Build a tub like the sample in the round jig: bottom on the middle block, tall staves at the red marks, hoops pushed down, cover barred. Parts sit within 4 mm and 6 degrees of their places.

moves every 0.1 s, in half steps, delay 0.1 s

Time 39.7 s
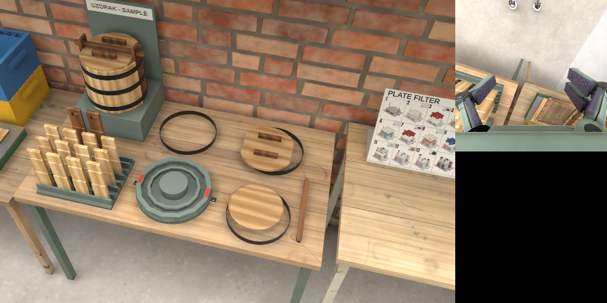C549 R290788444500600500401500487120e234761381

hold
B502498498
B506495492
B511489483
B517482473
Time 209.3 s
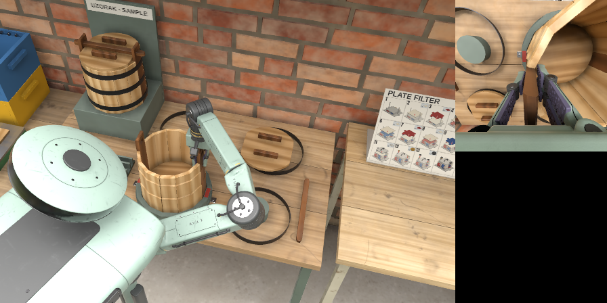C549 R487808500500600500403500522025e523765420

hold
R500494500
R500460500
R500420500e484460503
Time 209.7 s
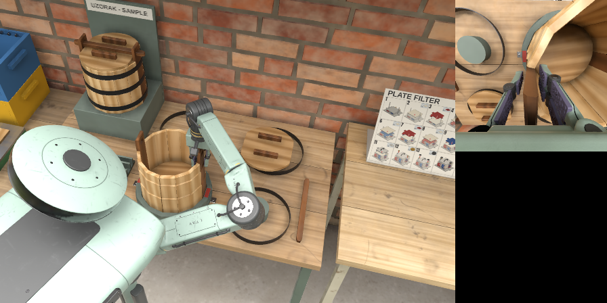C549 R487808500500600500403500523029e523765419

R500392500e477446507
R499390498e475446508
R500404500
R500426500
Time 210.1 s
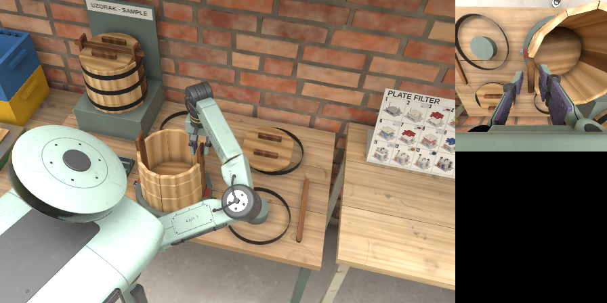C549 R487789500500600500403500523030e519756420

R500458500
R500484500
hold
hold
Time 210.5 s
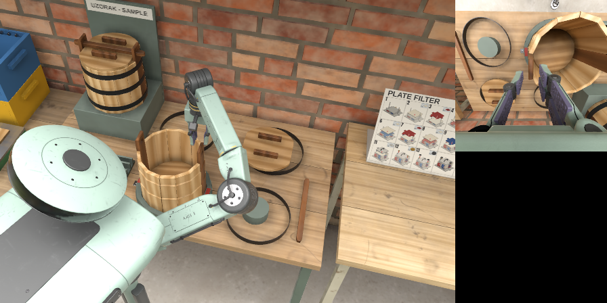C549 R487779500499600500403500522030e517752422

B503498500
B512492501
B525483502
B538475503
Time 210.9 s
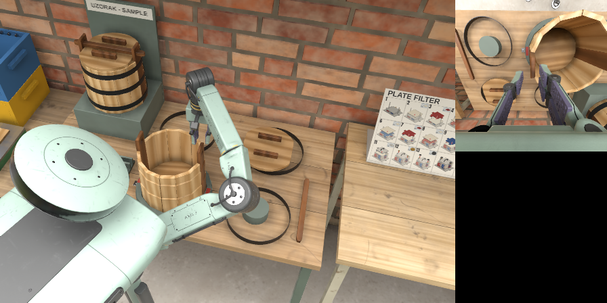C549 R490778501500600500403500522030e519752423

B546469503
B551466503
B550466503
B545469503
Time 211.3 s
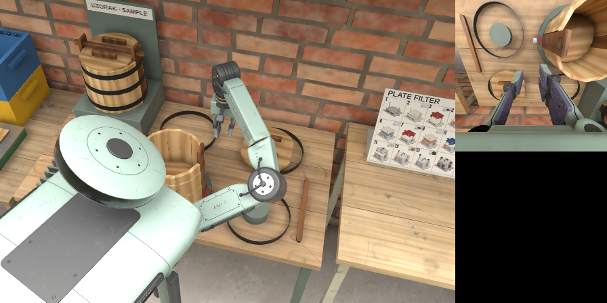C549 R510779511500600500402500522030e538752431

B538474502
R499498498 B527482501
B513491501
hold
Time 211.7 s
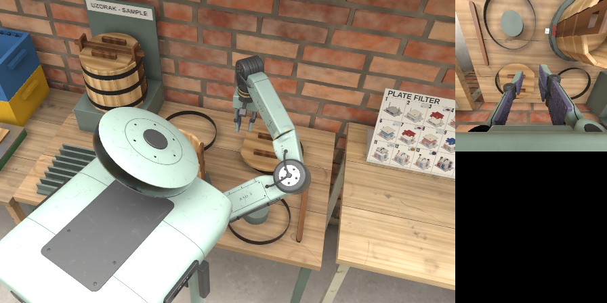C549 R526779518499600500402499521030e555752439

hold
hold
hold
hold
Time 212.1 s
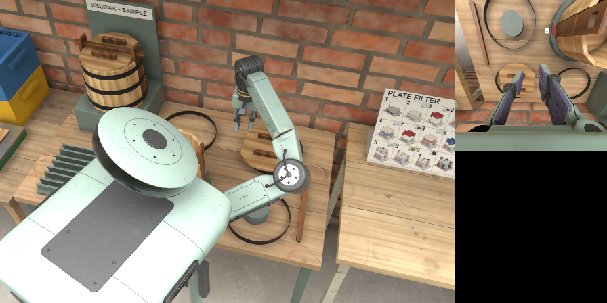C549 R525779517500600500402500521030e556752440

hold
R515514508500520500483
R534532518500544500500
R556554531500570500500
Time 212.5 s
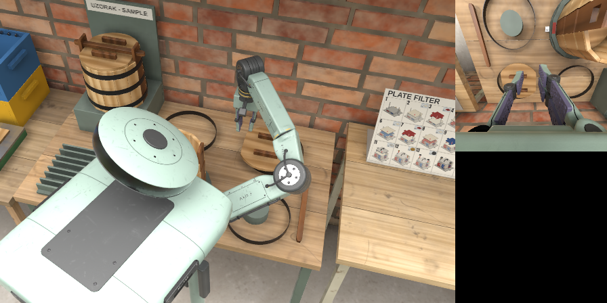C549 R527780518500600500404500530026e556752440

R569568538500588500500
R578574541500598500500e510518505
R575570541502598499500e513530512
R572570541502600499500
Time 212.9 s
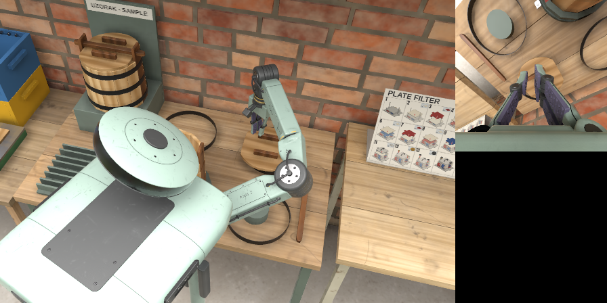C549 R541794526499600499439500579012e557754440

R568568539502598499500
R571568539502600499500
R572570541502600499500
R575572541502602499500
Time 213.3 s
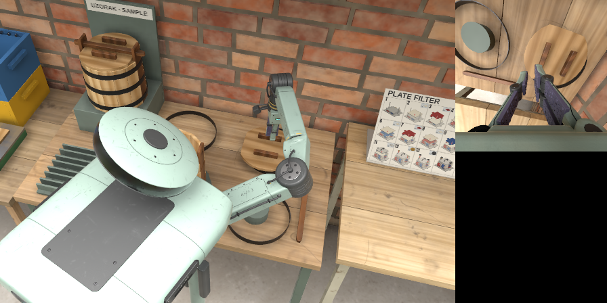C549 R555808534499600499504501600013e558758444

R575572541502602499500
R575570541502600499500
R573572543502600499500
R572572541502600499500
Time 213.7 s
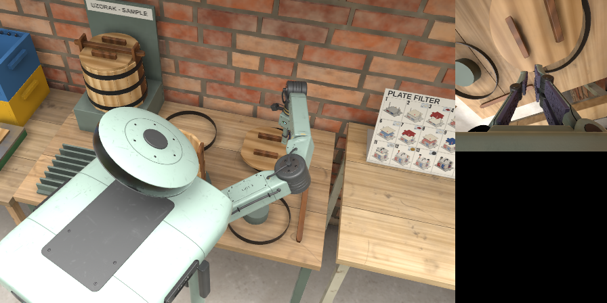C549 R571822542499600500569501573013e559763452

R572572541500598497500
R572570541500598497500
R569568541502592499500
R558558534502578499500
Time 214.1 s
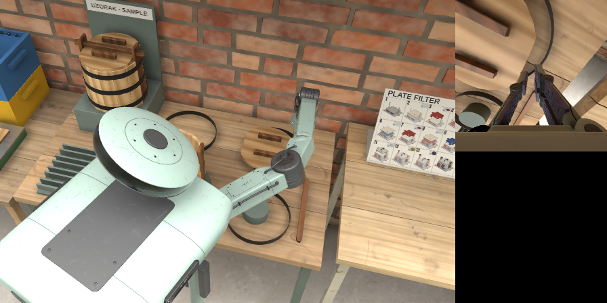C549 R586837550499600499599501511013e557772463

R539540524502556499500
R520520514500532497500
R508508506
R503502503502502499500
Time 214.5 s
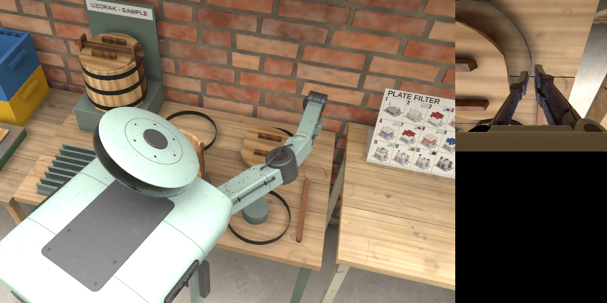C549 R593844554499600499597501477013e554780473

hold
hold
hold
hold
R498520501
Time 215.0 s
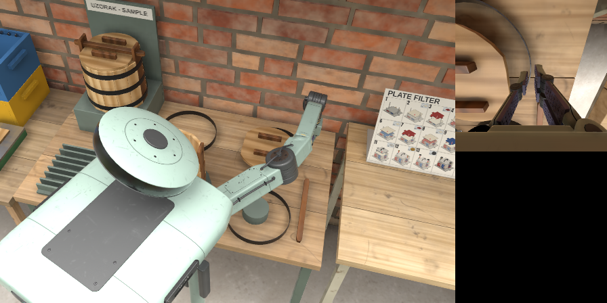C549 R593844554500600500597500477013e554780473

R500544503499498498500
R500558503
R500558503
R500548500
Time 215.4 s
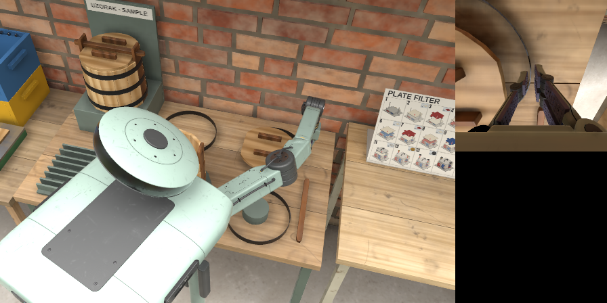C549 R593853555500600499598500478013e555783473

R500538500
R500522500
hold
hold
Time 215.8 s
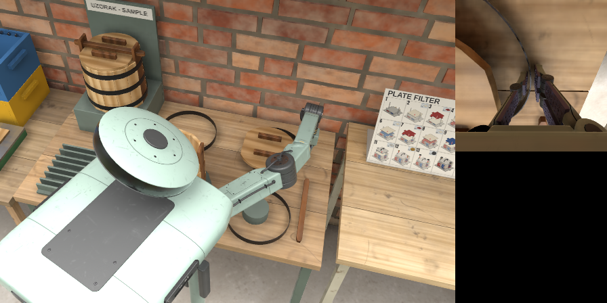C549 R593860555500600500598500478013e555787474

R500498500500498500487
hold
R500500500500500500500
hold
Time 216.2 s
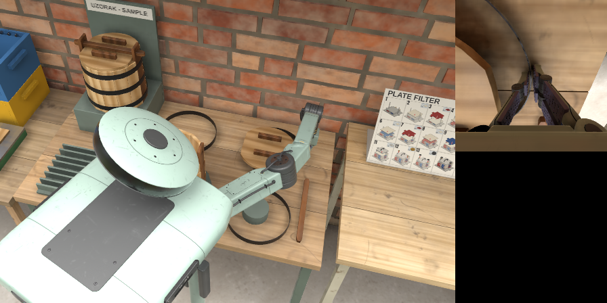C549 R593859555500600500598500479005e555787474

hold
hold
hold
R500494500500500503500
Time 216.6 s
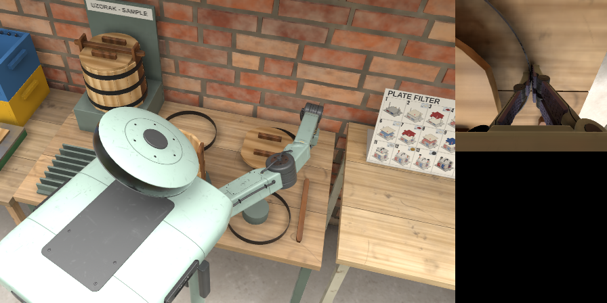C549 R593859555500600500598500478003e555787474

R497486497502500506500
R484486487
R472488477
R465494472
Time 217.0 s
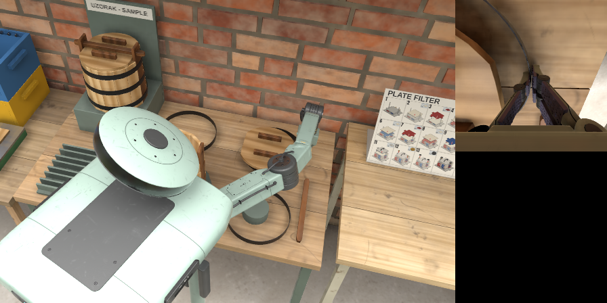C549 R591858553499600500598501478003e556786472

R467492473
R477496483
hold
R499498498
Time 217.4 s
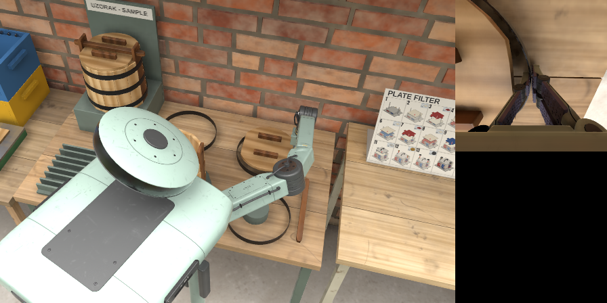C549 R586857549499600501598501478003e560782463

hold
R500498500500500503500
hold
hold
hold
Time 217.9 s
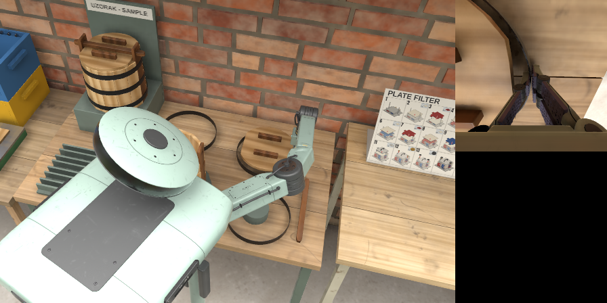C549 R586857549498600500598502478003e560782464

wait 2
R499496498501500507500
R499490496499500508500
R499472496499500508500
R499452498
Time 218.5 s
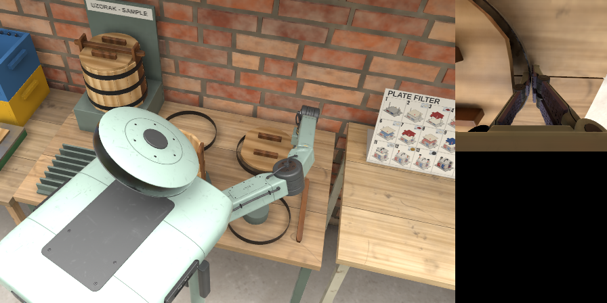C549 R586856548496600500597504478003e560783464

R500434500
R500426500
R499432498
R499442498
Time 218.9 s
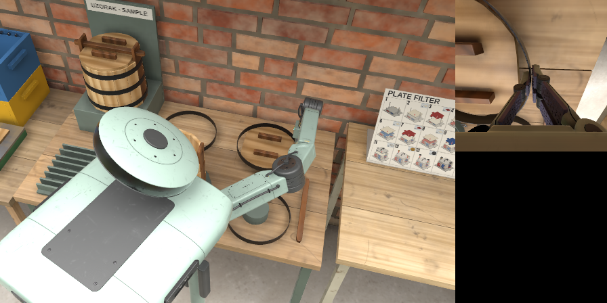C549 R586845548495600500597505478003e559777463

R500464500
hold
R500498500
hold
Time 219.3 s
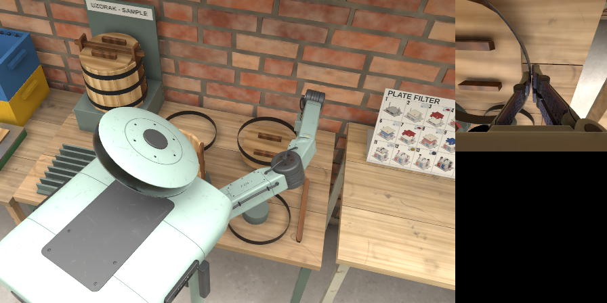C549 R586837548494600500597505478003e558774464

hold
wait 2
B496503500
B485509500
B470516500
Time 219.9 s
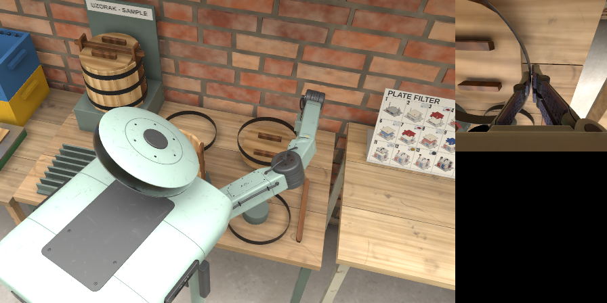C549 R585837548494600500597505478003e557774463

B460522500
B457524500
B464521500
B477513500
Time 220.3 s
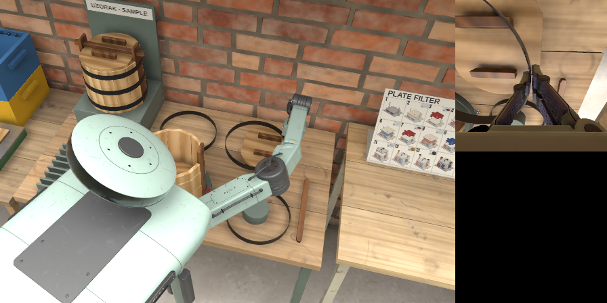C549 R571837540495600500597505478003e543774456

hold
hold
hold
hold
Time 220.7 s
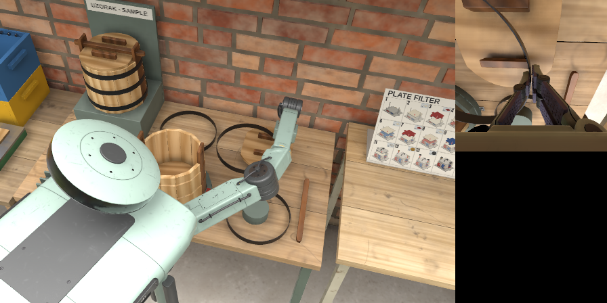C549 R565837537495600500597505478003e537774453

hold
hold
hold
R494474500501498502500
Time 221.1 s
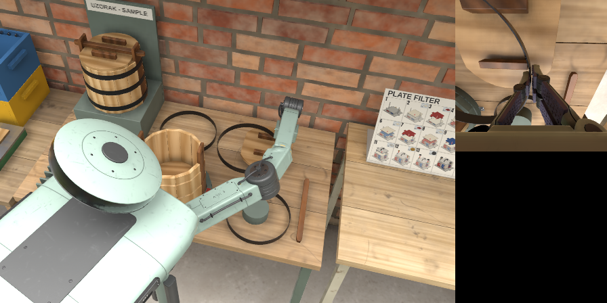C549 R565837538495600500597505478003e537774453

R487446498501496502500
R480414496501494502500
R474394494500494503500
R471382493500492503500
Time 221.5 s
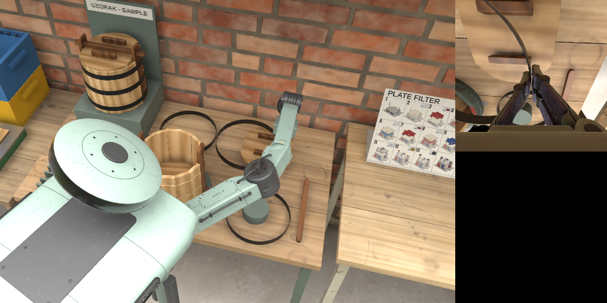C549 R563828537495600500598505481003e536769452

R471380493501492502500
R472380495501492502500
R471378493501492502500
R464384492500490503500
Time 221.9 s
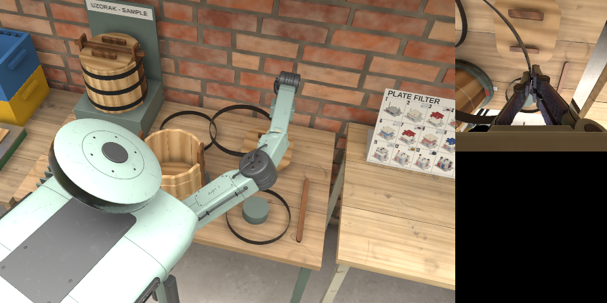C549 R557804536495600500599505486003e532758451

R454392489501488502500
R436414497501472502500
R420440508501456502500
R400474515500444503500e489492512
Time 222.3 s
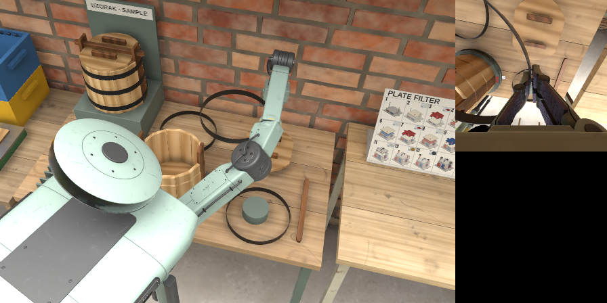C549 R548782534496600501600504498003e527749451

R381492515500438503500e498504510
R372502510500436503500e501506510
R365502508500436503500
R354504504498436504500
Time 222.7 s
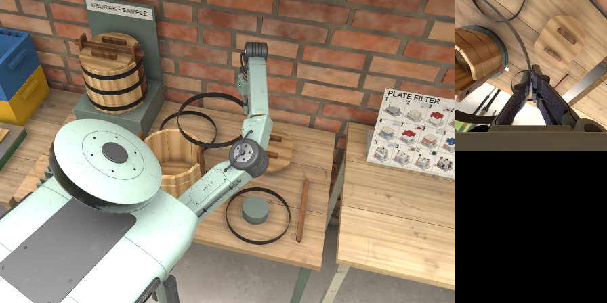C549 R525779537496600499592504539003e525748453

R347506500498438504500
R344506494498438504500
R351504488500442503500e483520551
R375502489498452501500e482522550
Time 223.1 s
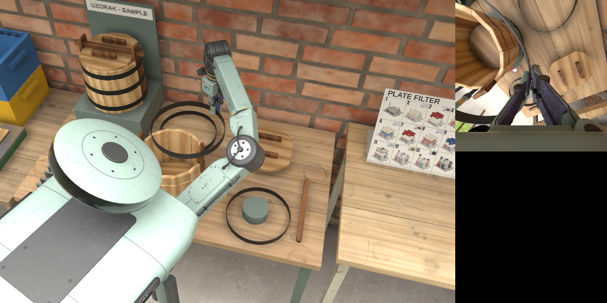C549 R495780538497600497565504575003e522747457

R410502490497466503500e483514538
R452500493497482503500
R480500496498494504500
hold
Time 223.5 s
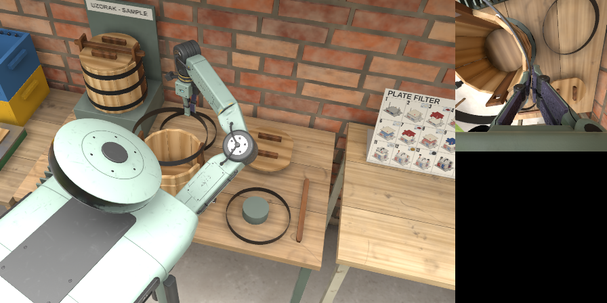C549 R475781536498600497543504590003e519750464

R500500500
R500498500497500500500
R500498500
R500498500497500500500
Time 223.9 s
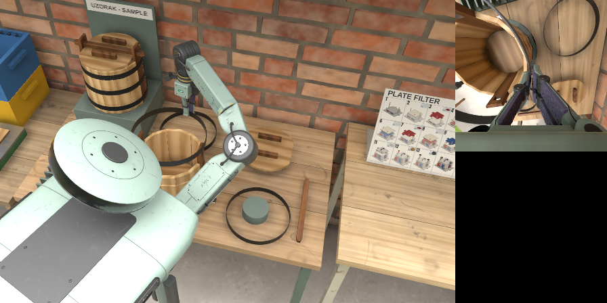C549 R474781536497600497543504590003e519750464

hold
R502502499
R503516497494502502500
R503532495493504504500
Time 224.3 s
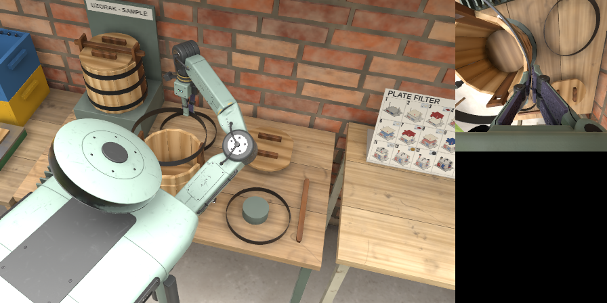C549 R474781536498600496543504590003e519750465

R502544496
R500548497
R499546498504500499500
R500544497509500495500
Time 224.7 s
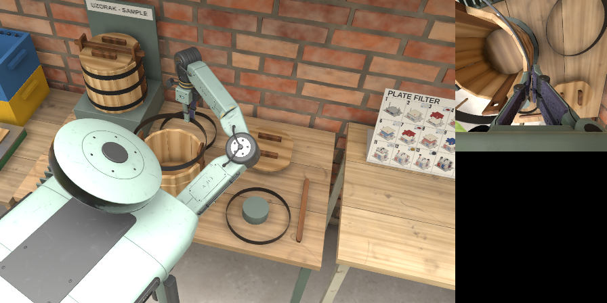C549 R475789535497600494544507589003e522754465

R498532494515500493500
R498524491521500490500
R495516488523500490500e522510473
R495510488522500489500e524522482
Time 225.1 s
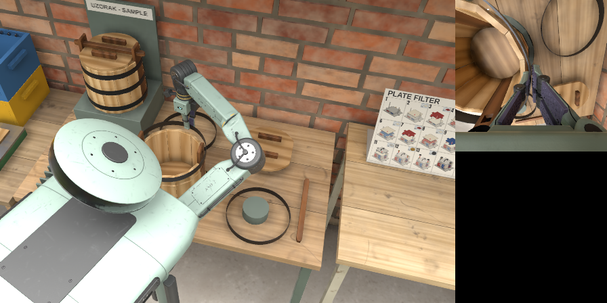C549 R474797534503600506545494589003e526755460

R494506490519500492500e517516486
R494502490516500491500e511502482
R494498487516500491500e510502484
R495498488516500491510e511508488
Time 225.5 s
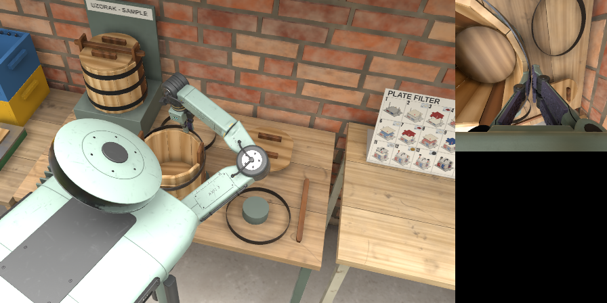C549 R473799532510597522544476587003e529757456

R496500493512498495500e508510493
hold
R500500500498500501500
R499496498497500500520
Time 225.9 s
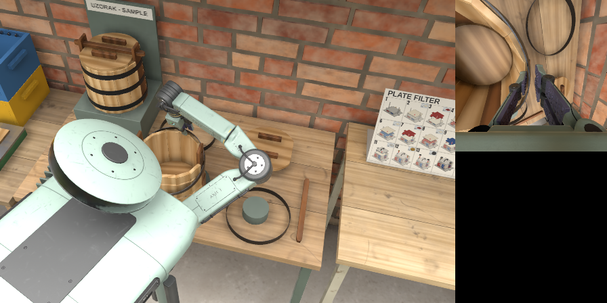C549 R473799530514594531542466584016e531759454

R498476491
R497454481500502503500
R505436466498508520500
R519432457496514538500
